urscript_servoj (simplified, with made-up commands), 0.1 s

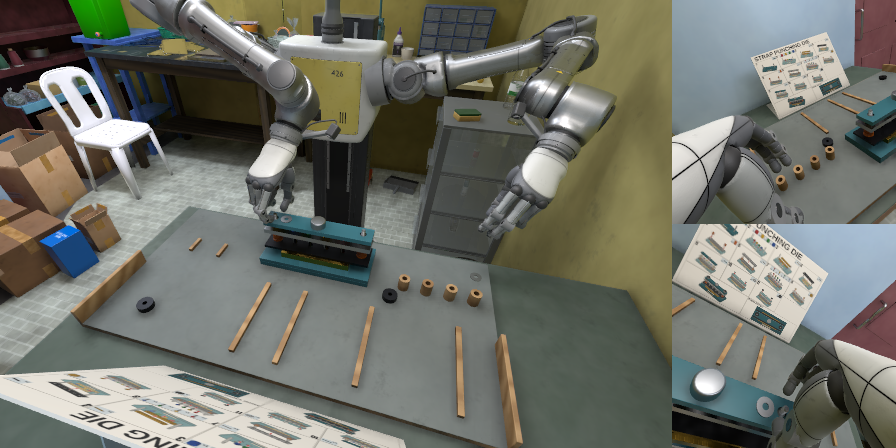R joints 117 30 -101 93 -102 72 -76, 612 47 118, 5 -1 -100, 97 -25 5, 17, tips 16 27 122, 18 74 124, 7 47 80, -11 44 71. L joints 26 110 -26 116 117 -37 15, 549 458 152, 0 -34 -94, -99 16 -6, 49, tips 13 -18 134, 25 -83 135, 7 -84 136, -11 -43 71. Torso joints 619. Base. Camera 1085 298 517, -75 -20 -63, -27 96 2
right: servoj([2.0503, 0.5282, -1.7674, 1.6178, -1.7732, 1.2635, -1.3200])
right: rq_move(213)
right: set_thumb([0.016, 0.027, 0.122])
right: set_index([0.018, 0.074, 0.124])
right: set_middle([0.007, 0.047, 0.080])
right: set_ring([-0.011, 0.044, 0.071])
left: servoj([0.4469, 1.9154, -0.4608, 2.0226, 2.0443, -0.6534, 0.2606])
left: rq_move(133)
left: set_thumb([0.013, -0.018, 0.134])
left: set_index([0.025, -0.083, 0.135])
left: set_middle([0.007, -0.084, 0.136])
left: set_ring([-0.011, -0.043, 0.071])
set_torso([0.619])
set_base([0.000, 0.000, 0.0000])

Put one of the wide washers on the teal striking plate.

right: servoj([2.0527, 0.5009, -1.7634, 1.5888, -1.7591, 1.2792, -1.3249])
right: set_middle([0.007, 0.048, 0.080])
left: set_thumb([0.013, -0.017, 0.134])
left: set_middle([0.007, -0.083, 0.136])
left: set_ring([-0.011, -0.044, 0.071])
set_base([0.000, 0.000, 0.0003])
